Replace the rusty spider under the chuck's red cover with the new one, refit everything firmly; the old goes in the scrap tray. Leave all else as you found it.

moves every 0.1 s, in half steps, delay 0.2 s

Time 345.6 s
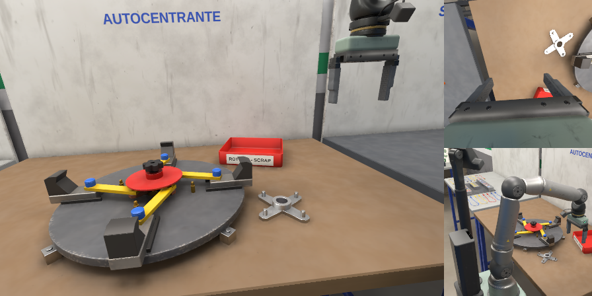C517 R578515372500600500400500492110e581432285

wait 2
R500502500e501492503
Re500484504
Re499476509
Re499472509
Re498468511
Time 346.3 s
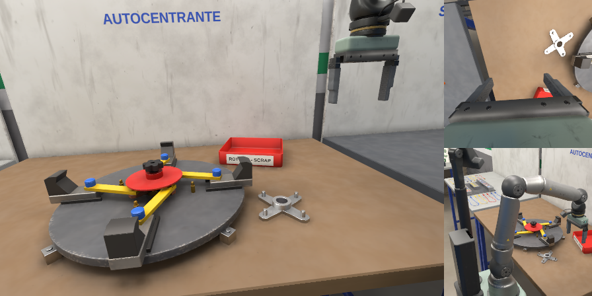C517 R578515372500600500400500492110e581429286

Re499466513
Re499464513
Re499466513
Re499468513
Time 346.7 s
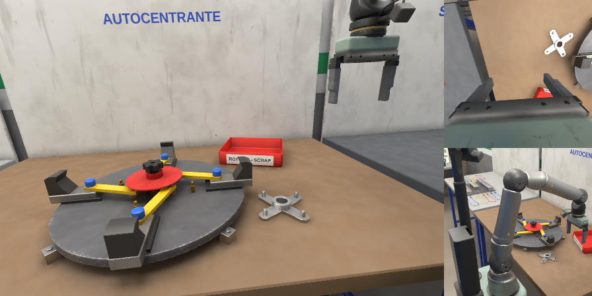C517 R578515372500600500400500492110e581421289

Re499472513
R500498500e500476512
Re500482507
hold
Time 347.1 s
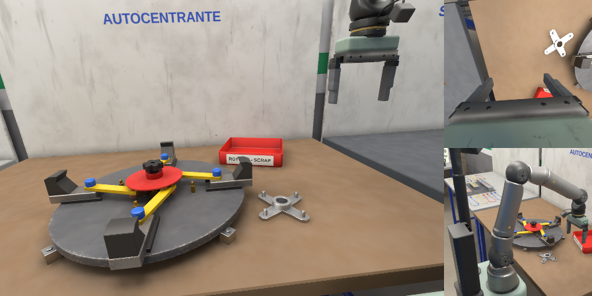C517 R578515372500600500400500492110e581415292

hold
hold
hold
hold
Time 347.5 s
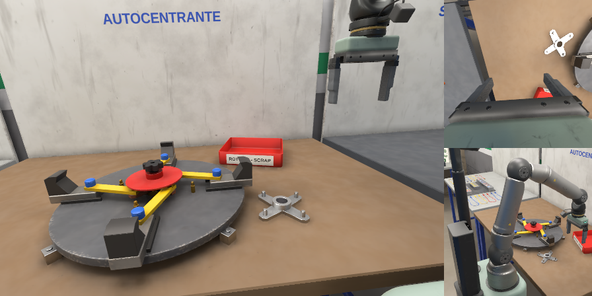C517 R578515372500600500400500492110e581414292

R468506499500512500460
R436512498500524500460
R412518498500532500460
R402520496500538500488
R395520495500540500500
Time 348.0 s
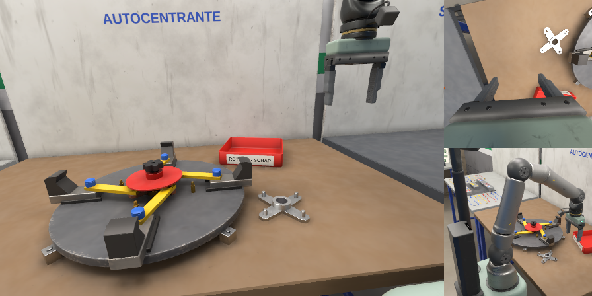C517 R569517372500600500400500504070e578415294

R396520498500538500500
R396520498500538500500
R397522496500540500500
R397522496502540501500
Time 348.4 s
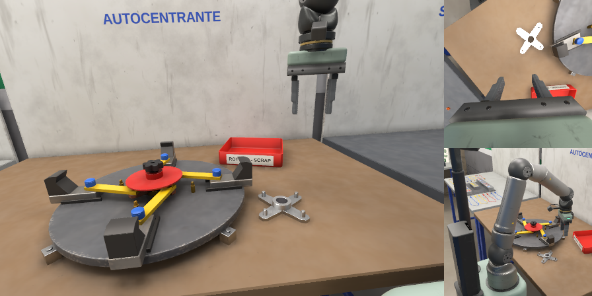C517 R546521372501600500406501533060e570417299

R397522496501540503500
R396520498499540502500
R398520499500538500500
R396520498502538501500
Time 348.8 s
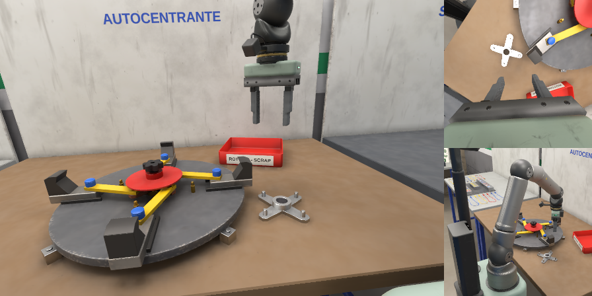C517 R523526371500600500420500560060e559421304

R397520496502540501500
R399522497500540500500
R396522498500540500500
R396522498502538501500
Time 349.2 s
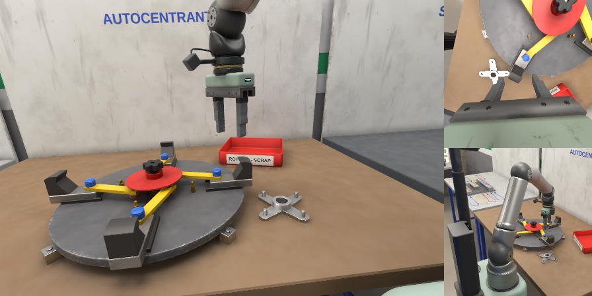C517 R500531370501600500442500581060e546428309

R397520496502538501500
R397520496499540502500
R401520498500538500500
R415518497502532501500
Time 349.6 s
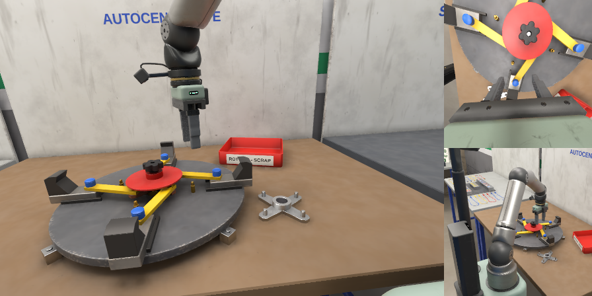C517 R477535369501600500469500595060e531439311

R434514497502526501500
R463508499
R488504500500504500500
hold
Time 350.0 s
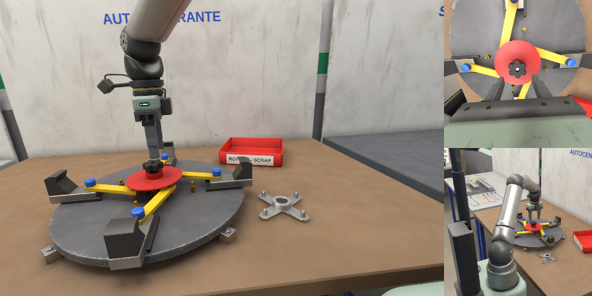C517 R459539369501600500491500600060e521448311

hold
R497524501
R497544501
R497542501
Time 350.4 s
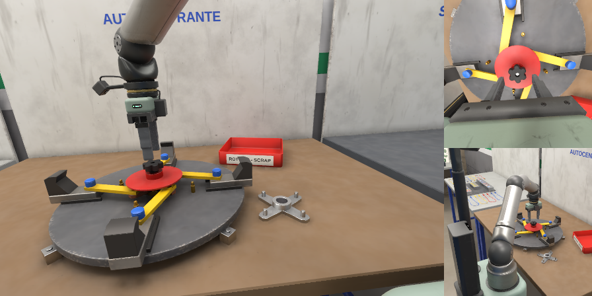C517 R459541369500600500492500600060e520449312

R500524500
R501514498
R500506500
hold
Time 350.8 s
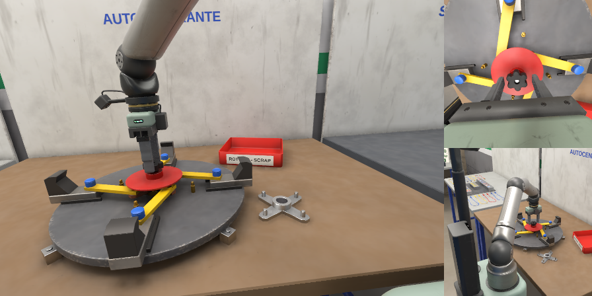C517 R458547369501600500492500600060e519452313

R500500500501500503460
R500500500499500502460
R500498500500498500460
R500498504500500500490
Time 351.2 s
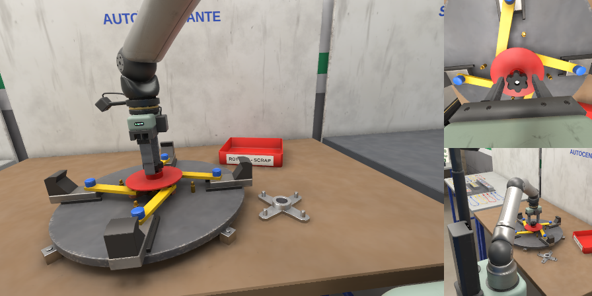C517 R458548368500600500492500600043e519452313

R500498504500500500490
R500498504500500500490
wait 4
R500496504500454500500
R501494503500408500500
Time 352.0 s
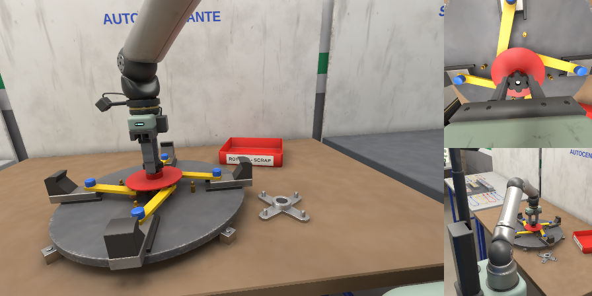C517 R458548368500600500491500600042e519452313

R500494504500394500500
R500494504500392500500
R500494504500390500500
R500494504500390500500
